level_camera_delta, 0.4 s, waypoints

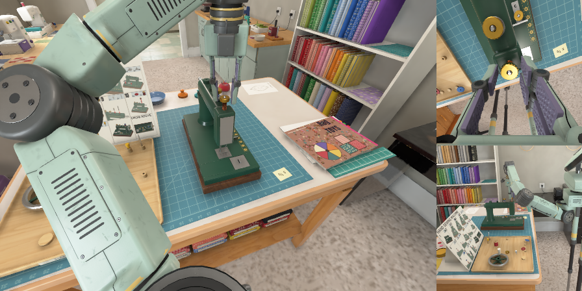R 16 212 417, 0 100 0, 100 0 -3, 32. Base. Head -17 43. Camera 481, 0 68 73, 100 0 0

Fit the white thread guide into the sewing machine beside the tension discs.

R497486492502503498500 B500500500
